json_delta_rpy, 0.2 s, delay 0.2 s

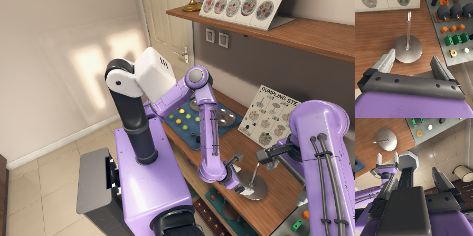R 369 -210 398, 0 0 -100, 0 -100 0, 94. L 386 -50 138, 69 -6 -72, -9 -100 -1, 94. Base. Camera 68 -373 863, 18 73 -66, 94 -32 -10

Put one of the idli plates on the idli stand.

{"left": {"position": {"x": 15.2, "y": 4.3, "z": -16.0}}}
